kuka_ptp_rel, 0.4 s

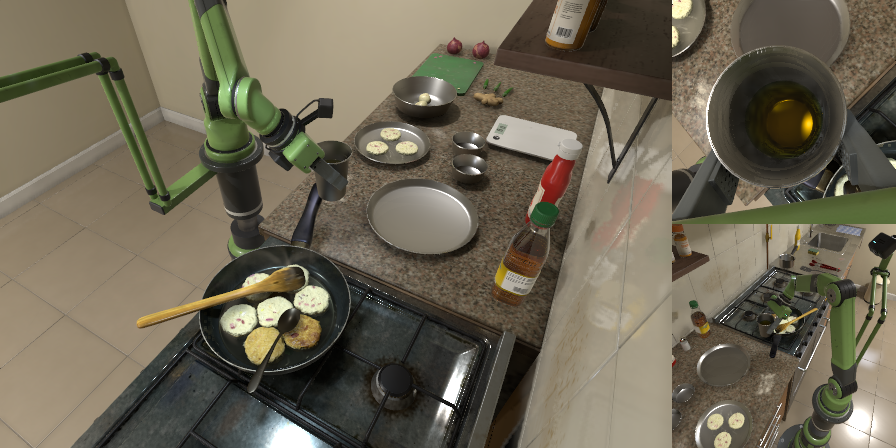R joints 39 20 99 17 82 41, 386 -126 1085, 35 50 -79, 85 -53 4, 64. Camera 704 -659 1561, -36 62 -70, 87 50 -1

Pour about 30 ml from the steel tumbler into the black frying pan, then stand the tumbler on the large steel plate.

PTP_REL {A1 4.37, A2 7.16, A3 -9.88, A4 4.47, A5 -8.08, A6 0.47}
GRIP(46.5)
